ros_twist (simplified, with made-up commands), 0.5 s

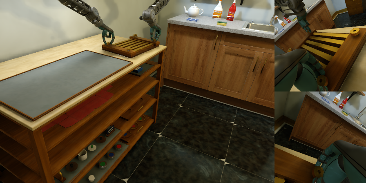R 87 -240 883, 1 -1 -100, 13 -99 1, 24, tips 15 25 124, 24 64 125, 6 64 125, -10 40 66. L 163 139 884, -1 0 -100, 14 99 0, 26, tips 15 -25 124, 24 -65 126, 7 -67 126, -10 -41 66. Base. Camera -1090 826 1295, 68 -53 -50, -59 -80 5

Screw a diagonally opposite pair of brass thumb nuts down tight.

right_twist: {linear: {x: 0.000, y: 0.000, z: 0.000}, angular: {x: 0.03, y: 0.00, z: -0.80}}
right_gripper: {position: 0.007}
right_thumb: {thumb_x: 0.000, thumb_y: 0.018, thumb_z: -0.004}
right_index: {index_x: 0.000, index_y: -0.010, index_z: -0.003}
right_middle: {middle_x: 0.000, middle_y: -0.011, middle_z: -0.003}
right_ring: {ring_x: 0.000, ring_y: 0.000, ring_z: -0.011}
left_twist: {linear: {x: 0.000, y: 0.000, z: 0.000}, angular: {x: 0.00, y: 0.00, z: -0.81}}
left_gripper: {position: 0.008}
left_thumb: {thumb_x: 0.002, thumb_y: -0.018, thumb_z: -0.004}
left_index: {index_x: -0.003, index_y: 0.010, index_z: -0.002}
left_middle: {middle_x: -0.002, middle_y: 0.009, middle_z: -0.003}
left_ring: {ring_x: 0.000, ring_y: 0.000, ring_z: -0.011}
cmd_vel: {linear: {x: 0.000, y: 0.000}, angular: {z: 0.000}}
